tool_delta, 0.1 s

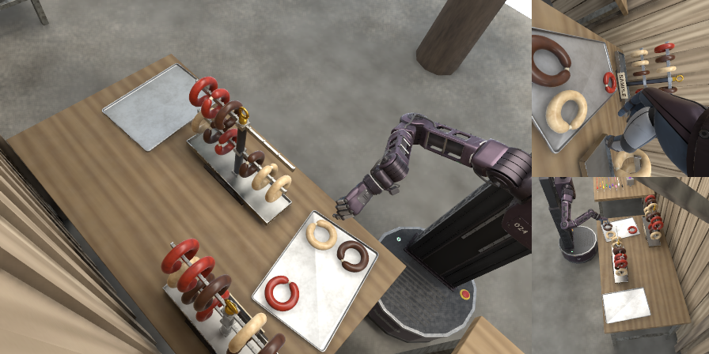R 340 997 485, -52 83 18, -40 -5 -91, 24, tips 12 14 104, 13 64 105, 5 37 63, -8 34 55, -18 33 50. Base. Camera 1158, 10 86 50, 99 -12 0

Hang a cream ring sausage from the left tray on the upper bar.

R524502514504519528499t500500500i500500500m500500500r500500500l500500500 B500500500
